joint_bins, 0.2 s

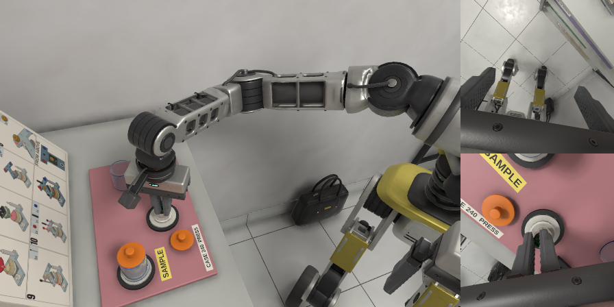R joints 41 66 -27 84 70 -103 -24, 430 -485 64, 0 0 -100, 48 -87 0, 9. L joints 110 8 -84 84 -71 100 -101, 403 -27 251, 0 0 -100, 0 -100 0, 110. Torso joints 403. Base. Camera 666 -169 620, -59 -39 -71, -61 79 7

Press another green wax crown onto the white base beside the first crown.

128 128 128 128 128 128 128 53 128 128 128 128 128 128 128 255 128 128 128 128
